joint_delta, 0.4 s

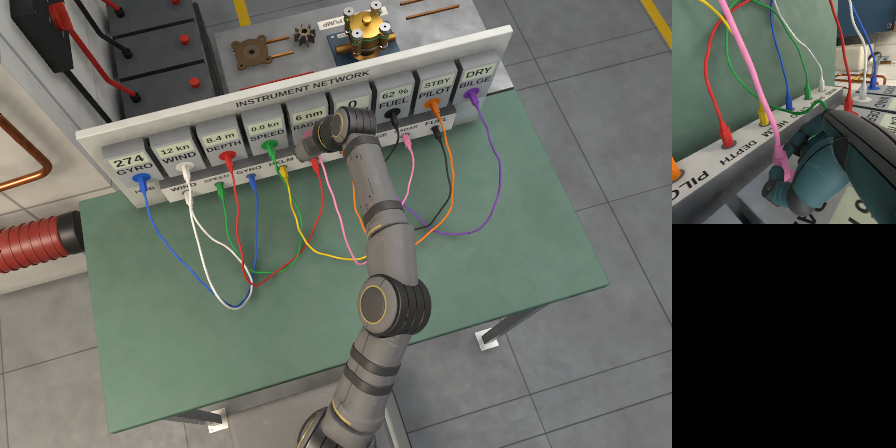R joints 48 51 54 61 -12 61 -123, 629 -125 180, 60 -23 -77, -8 94 -34, 4, tips 15 26 91, 15 48 92, 5 38 53. Torso joints 579. Base. Camera 66 -12 1181, 35 -10 -93, -29 -96 -1

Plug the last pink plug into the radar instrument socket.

R487510496479496507502496t501511495i502490494m500500500
